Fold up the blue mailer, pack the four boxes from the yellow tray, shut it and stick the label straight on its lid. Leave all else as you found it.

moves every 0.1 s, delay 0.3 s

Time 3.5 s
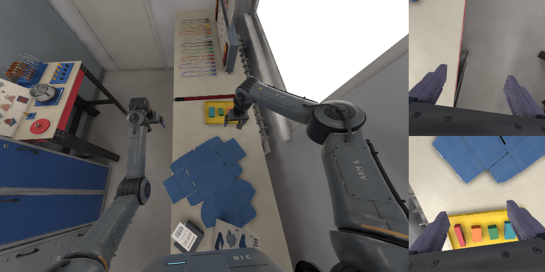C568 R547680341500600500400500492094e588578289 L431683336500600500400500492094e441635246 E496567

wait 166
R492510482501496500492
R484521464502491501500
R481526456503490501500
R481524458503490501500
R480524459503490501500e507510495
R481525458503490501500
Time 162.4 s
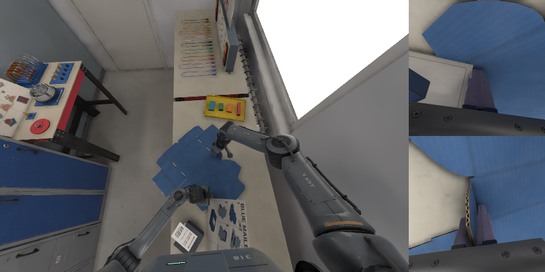C568 R522729307481596480432472432007e570611279 L514726241537593495499506600000e436650186 E496567

hold
hold
hold
hold
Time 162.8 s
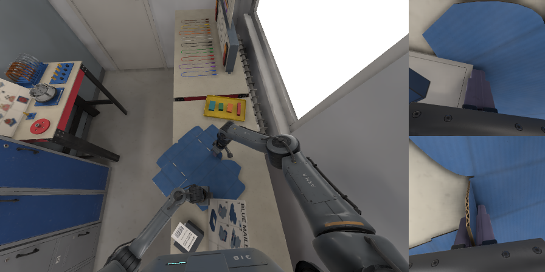C568 R522729308481596480432472432007e571611279 L514726241538593495499506600000e436650186 E496567

hold
hold
hold
hold
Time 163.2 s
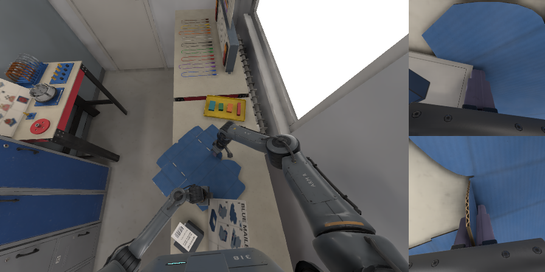C568 R522729308481596480432472432007e571611279 L514726241538593495499506600000e435650186 E496567

hold
hold
hold
hold
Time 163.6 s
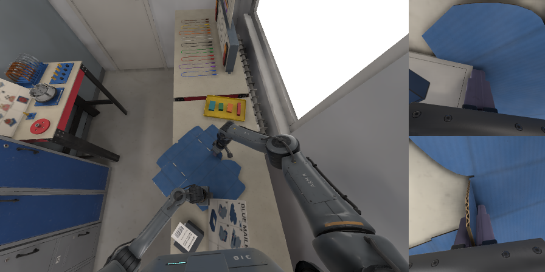C568 R522729307481596480432473432007e570611279 L514726241538593495499506600000e436650186 E496567

hold
hold
hold
hold
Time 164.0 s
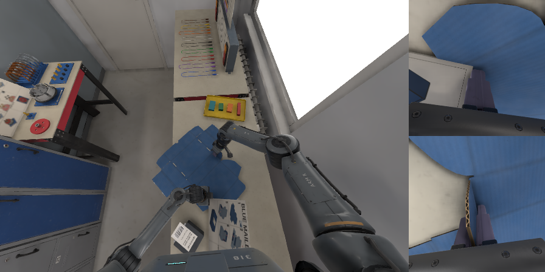C568 R523729308481596480432472432007e571611279 L514726241537593495499506600000e436650186 E496567

hold
hold
hold
hold
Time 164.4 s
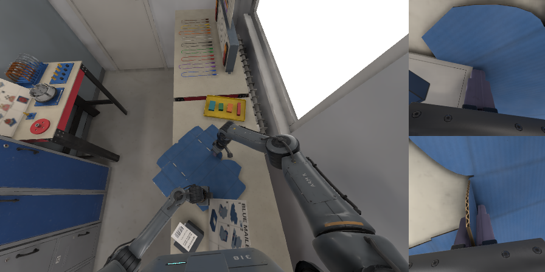C568 R523729308481596480432473432007e570611279 L514726241537593495499506600000e436650186 E496567

hold
hold
hold
hold
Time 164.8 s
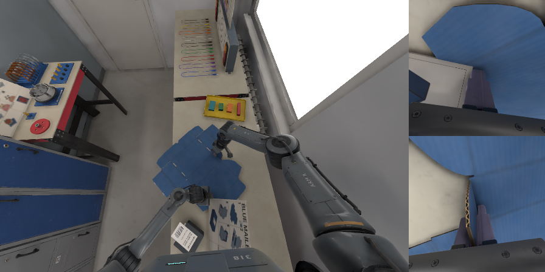C568 R523729308481596480432473432007e571611279 L514726241537593495499506600000e436650186 E496567

hold
hold
L500500499
L500500497
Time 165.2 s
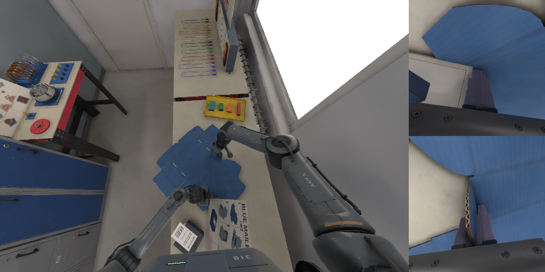C568 R523729308481596480432472432007e570611279 L514726241537593495499506600000e436650186 E496567

L500500494
L500500491
L501500489
L500501489
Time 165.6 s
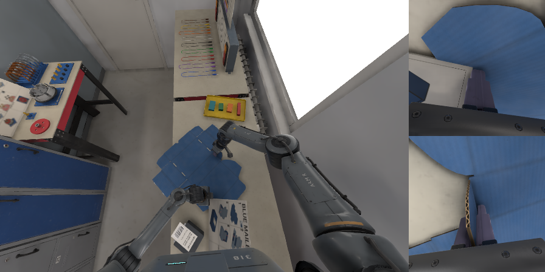C568 R522729308481596480432472432007e570611279 L514726241537593495499506600000e435650186 E496567

L499502488
L499502488
L500503487
L500503487
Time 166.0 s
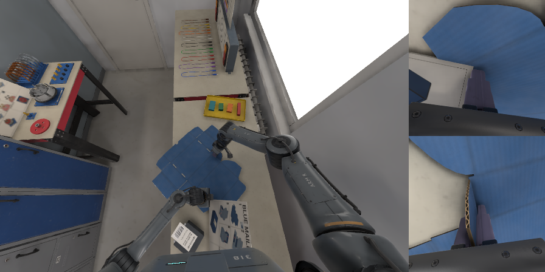C568 R522729306481596479432471432007e571611279 L515726239538592496499505600000e434649184 E496567

L500503486
L500503485
hold
L500504485
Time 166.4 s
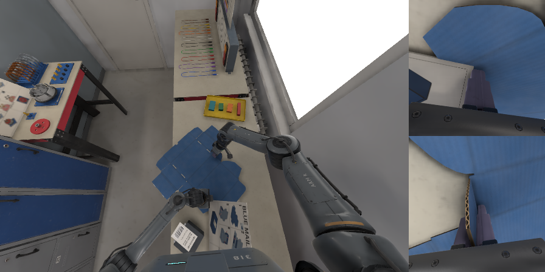C568 R522729306480596479432471432007e571611279 L515725238538592497498504600000e433649183 E496567

L500504485
L500504485
L499505485
L499505484
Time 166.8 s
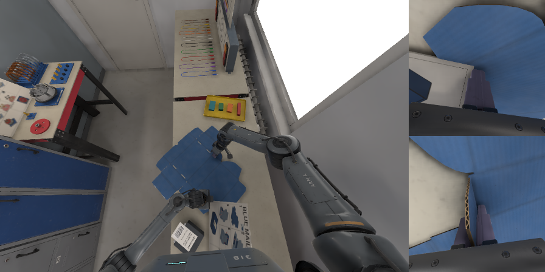C568 R522729305479595479432470433007e572611279 L515725238538592497498504600000e432649183 E496567

hold
L499504484
hold
L500504484
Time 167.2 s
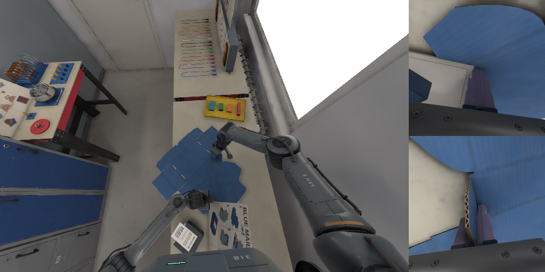C568 R522729305479595478432470433007e571611278 L515725237538592498497504600000e432649182 E496567

hold
hold
L500504484
hold
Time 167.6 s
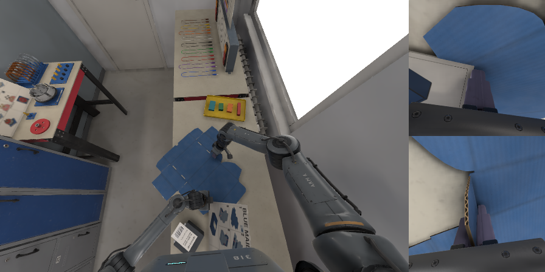C568 R522729305480595477432470433008e571611279 L515725236538592498497503600000e431649182 E496567

hold
L499503484
hold
hold
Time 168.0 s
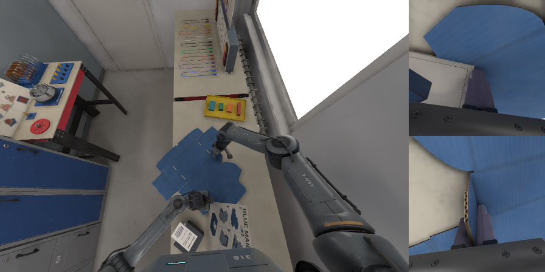C568 R522729304480595477433469433008e570611279 L515725236538592498497503600000e431648182 E496567

hold
hold
L500502484
hold
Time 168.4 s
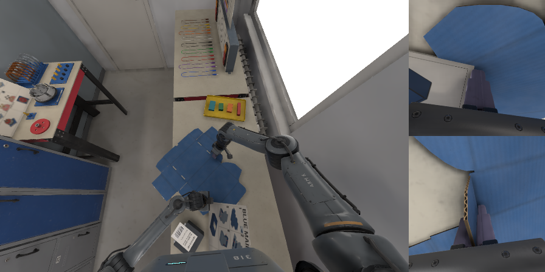C568 R522729304480595476433469433008e570611279 L515725236538592498497503600000e431648182 E496567

hold
hold
hold
L500503484
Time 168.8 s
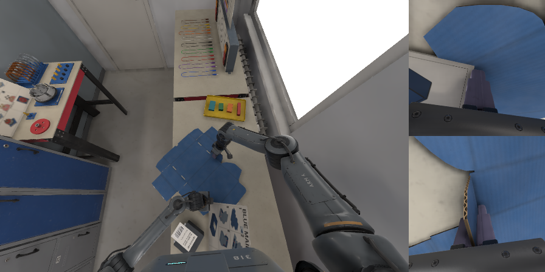C568 R522729304481595476433469433008e570611279 L515725236538592498497503600000e431648182 E496567

hold
hold
hold
hold
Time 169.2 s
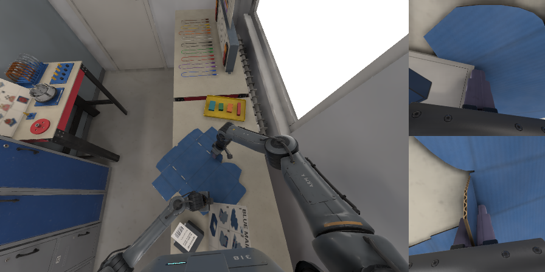C568 R522729304481595476433469433008e570611279 L515725235538592498497503600000e431648182 E496567

L500503484
hold
hold
hold
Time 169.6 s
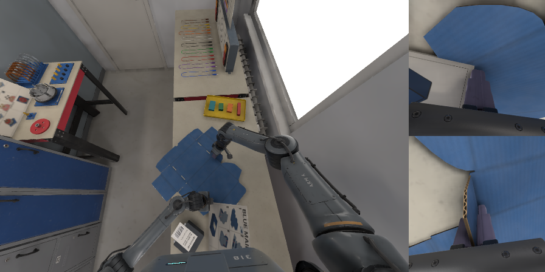C568 R522729304481595476433469432008e570611279 L515725235539592498497503600000e430648181 E496567

L499503484
hold
hold
L500502484
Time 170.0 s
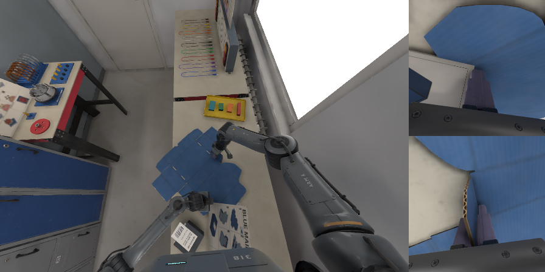C568 R522729304481595476433469432008e570611279 L515725235538592498497503600000e431648182 E496567

hold
hold
L500503484
hold
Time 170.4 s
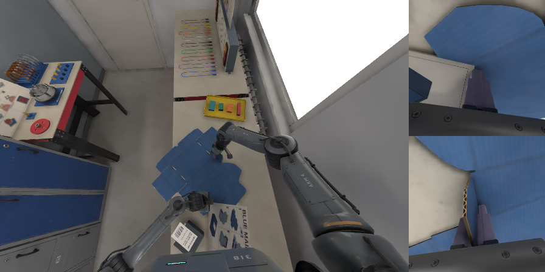C568 R522729304481595476433469432009e570611279 L515725235538592498497503600000e430648181 E496567

hold
L500503483
hold
L500503483
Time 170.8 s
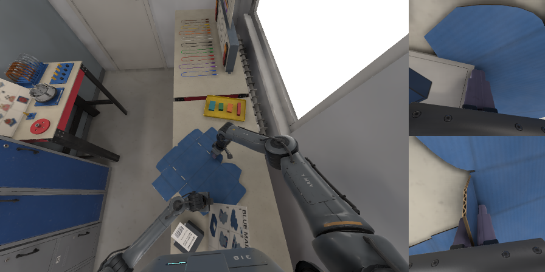C568 R522729304481595475433469432009e570611279 L515725235538592498497503600000e430648181 E496567

hold
hold
hold
hold
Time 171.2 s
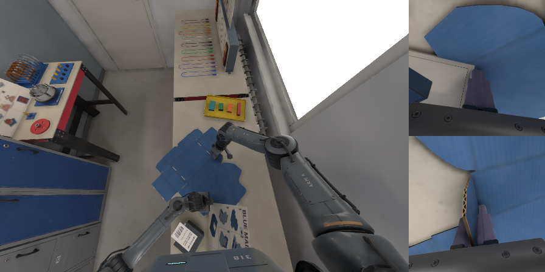C568 R522729304481595476433469432009e570611279 L515725235539592498497503600000e430648181 E496567

hold
hold
hold
hold
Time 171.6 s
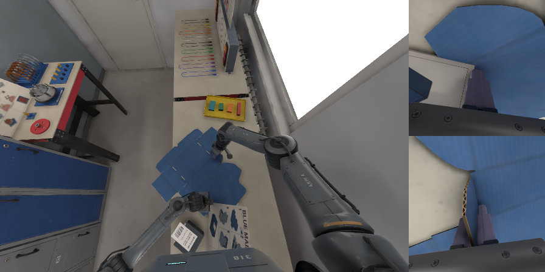C568 R522729304481595476433469432009e570611279 L515725235538592498497503600000e430648181 E496567

hold
hold
hold
hold
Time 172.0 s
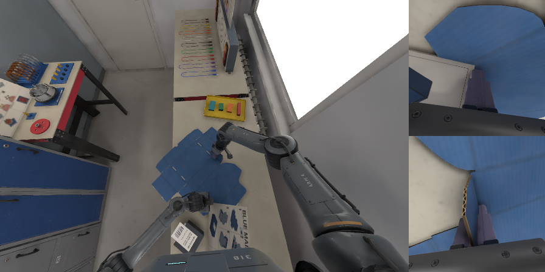C568 R522729304481595476433469432009e570611279 L515725235539592498497503600000e430648181 E496567

hold
hold
hold
hold
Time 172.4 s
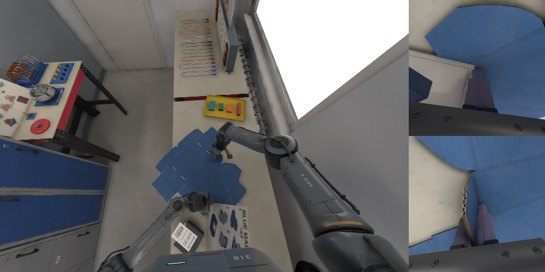C568 R522729304481595475433469432009e569611279 L515725235538592498497503600000e430648181 E496567

hold
hold
hold
hold
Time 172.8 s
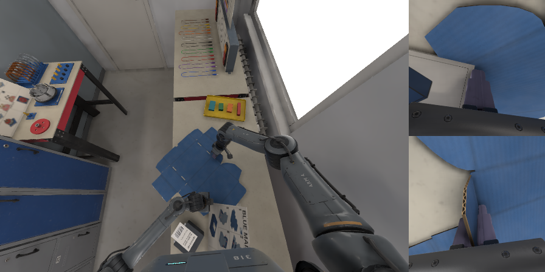C568 R522729304481595476433469432009e570611279 L515725235538592498497503600000e430648181 E496567

hold
hold
hold
hold
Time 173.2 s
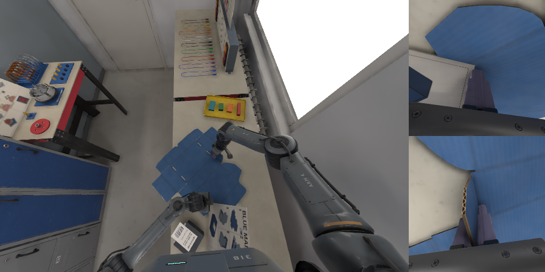C568 R522729304481595475433469432009e569611279 L515725235538592498497503600000e430648181 E496567

hold
hold
hold
hold
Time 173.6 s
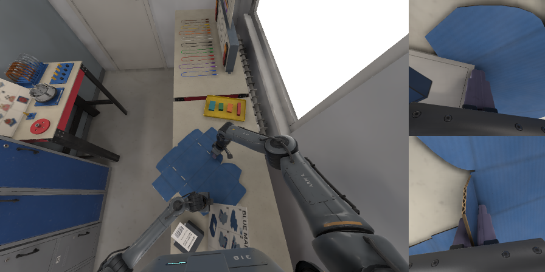C568 R522729304481595475433469432009e569611279 L515725235538592498497503600000e430648181 E496567

hold
hold
hold
hold
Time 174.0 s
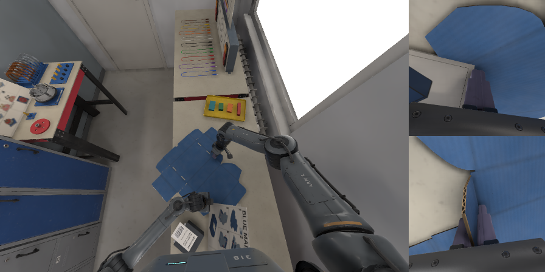C568 R522729304481595475433469432009e569611279 L515725235538592498497503600000e430648181 E496567

hold
hold
hold
hold
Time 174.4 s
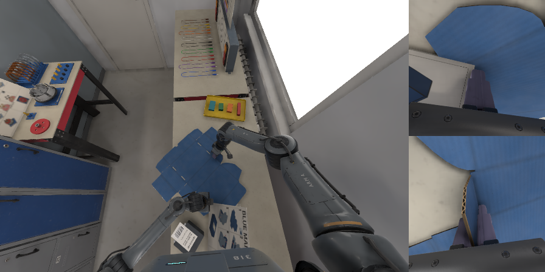C568 R522729304481595475433469432009e569611279 L515725235538592498497503600000e430648181 E496567

hold
hold
hold
hold
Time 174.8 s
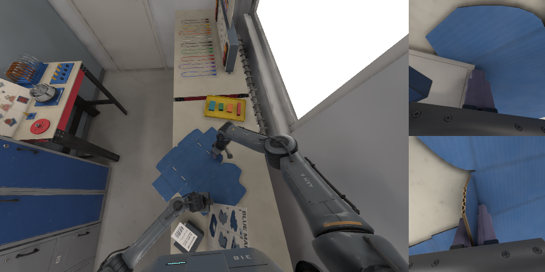C568 R522729304481595475433469432009e569611279 L515725235538592498497503600000e430648181 E496567

hold
hold
hold
hold
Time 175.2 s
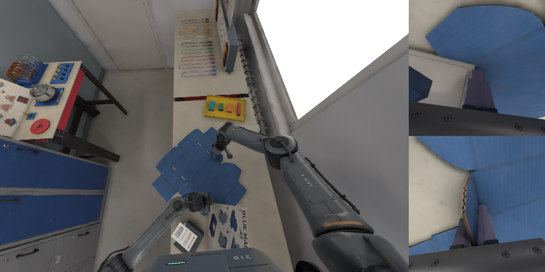C568 R522729304481595475433469432009e569611279 L515725235538592498497503600000e430648181 E496567

hold
hold
hold
hold
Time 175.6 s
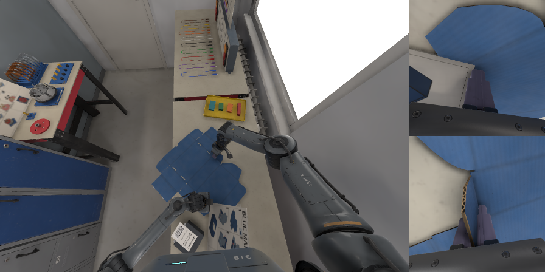C568 R522729304481595475433469432009e569611279 L515725235538592498497503600000e430648181 E496567

hold
hold
hold
hold
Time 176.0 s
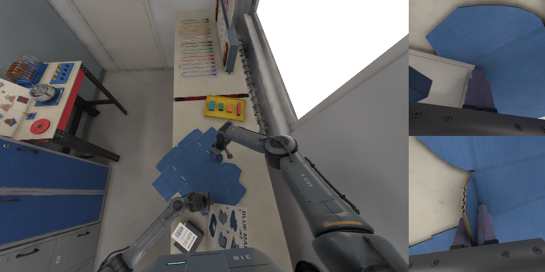C568 R522729304481595475433469432009e569611279 L515725235538592498497503600000e430648181 E496567

hold
hold
hold
hold
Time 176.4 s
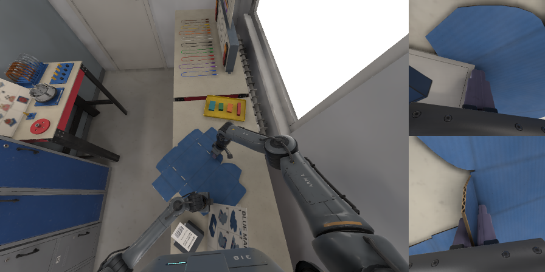C568 R522729304481595475433469432009e569611279 L515725235538592498497503600000e430648181 E496567

hold
hold
hold
hold
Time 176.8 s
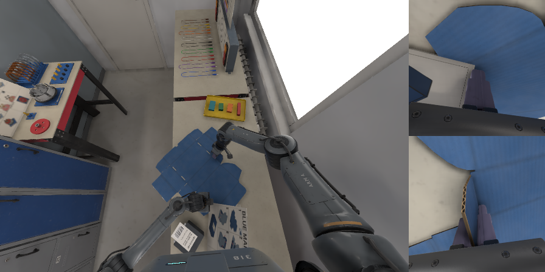C568 R522729304481595475433469432009e569611279 L515725235538592498497503600000e430648181 E496567

hold
hold
hold
hold
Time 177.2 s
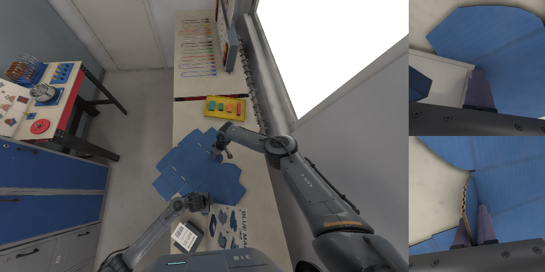C568 R522729304481595475433469432009e569611279 L515725235538592498497503600000e430648181 E496567

hold
hold
hold
hold
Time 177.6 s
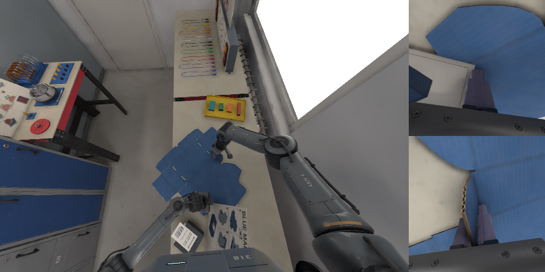C568 R522729304481595476433469432009e569611279 L515725235538592498497503600000e430648181 E496567

hold
hold
hold
hold
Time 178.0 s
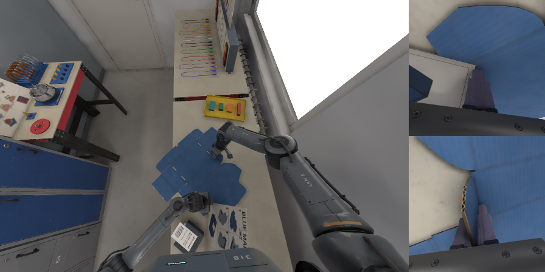C568 R522729304481595475433469432009e569611279 L515725235538592498497503600000e430648181 E496567

hold
hold
hold
hold
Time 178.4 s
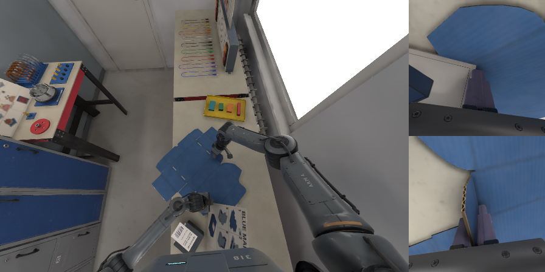C568 R522729304481595476433470432009e569611279 L515725235538592498497503600000e430648181 E496567

hold
hold
hold
hold
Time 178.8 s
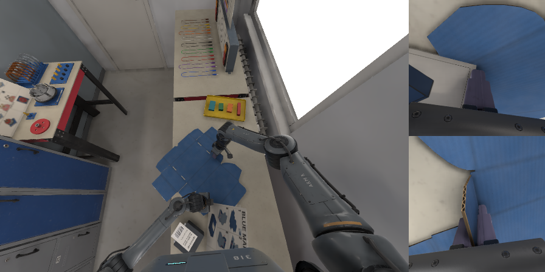C568 R522729304481595475433469432009e569611279 L515725234538592498498503600000e430648181 E496567

hold
hold
hold
hold
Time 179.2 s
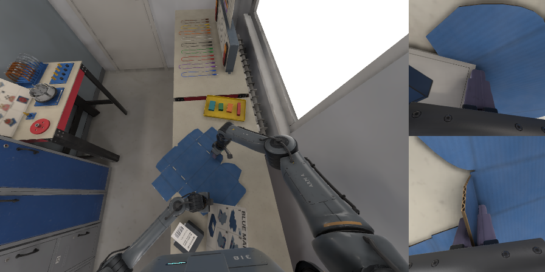C568 R522729304481595475433469433009e569611279 L515725234538592498498503600000e430648181 E496567

hold
hold
hold
hold
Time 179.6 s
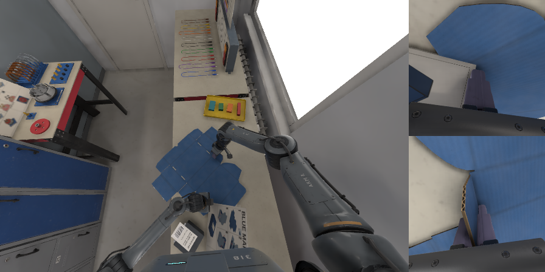C568 R522729304481595475433469433009e569611279 L515725235538592498498503600000e430648181 E496567

hold
hold
hold
hold
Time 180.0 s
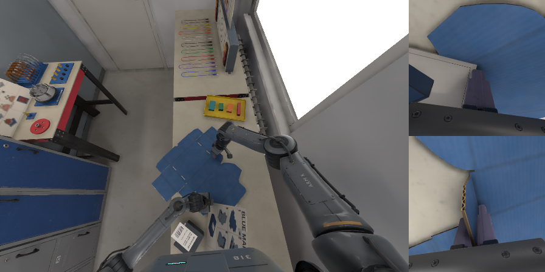C568 R522729304481595475433469433008e569611279 L515726234538592498498503600000e430648181 E496567

hold
hold
hold
hold
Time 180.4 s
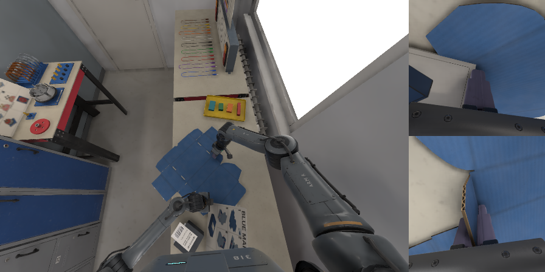C568 R522729304481595476432469433008e569611279 L515726234538592498498503600000e430648181 E496567

hold
hold
hold
hold
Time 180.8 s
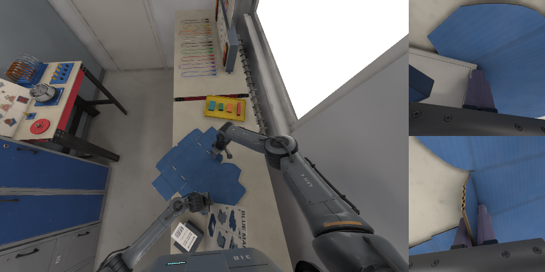C568 R522729304481595476432469433008e570611279 L515725234538592498498503600000e430648181 E496567

hold
hold
hold
hold
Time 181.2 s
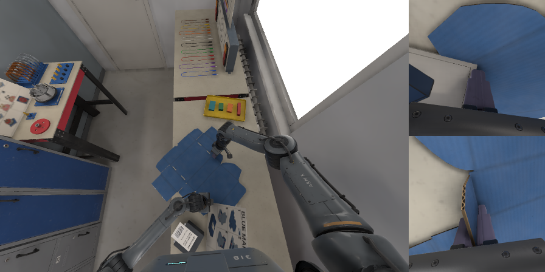C568 R522729304481595476433469433008e569611279 L515725234538592498498503600000e430648181 E496567

hold
hold
hold
hold
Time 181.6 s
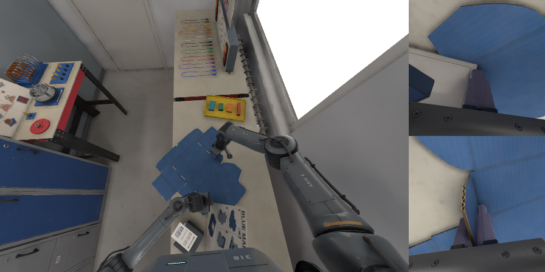C568 R522729304481595476433469433008e570611279 L515725234538592498498503600000e430648181 E496567

hold
hold
hold
hold
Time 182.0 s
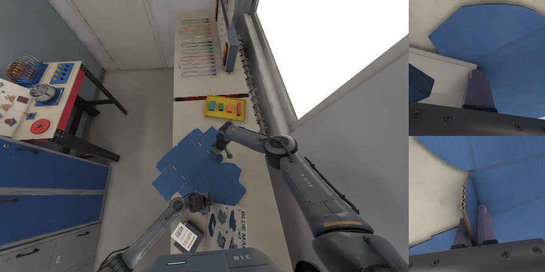C568 R522729304481595476432469433008e569611279 L515725234538592498498503600000e430648181 E496567

hold
hold
hold
hold
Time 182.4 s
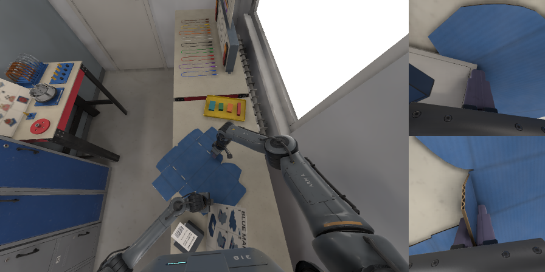C568 R522729304481595476432469433008e570611279 L515725234538592498498503600000e430648181 E496567

hold
hold
hold
hold
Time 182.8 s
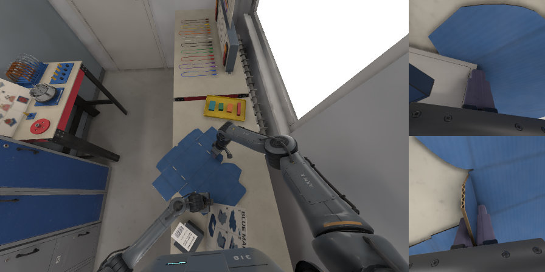C568 R522729304481595476432469433008e569611279 L515725234538592498498503600000e430648181 E496567

hold
hold
hold
hold
